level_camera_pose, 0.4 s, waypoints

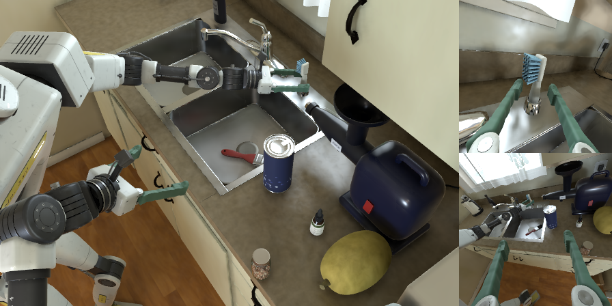R -190 776 578, 49 52 70, 77 13 -63, 124. L 204 1089 1183, 99 14 6, 6 0 -100, 58. Camera 2066, -4 78 62, 100 5 0
R453694395549552570577513437124 L551772546599514506506500400058

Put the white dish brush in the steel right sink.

L551772546599514506506500400011
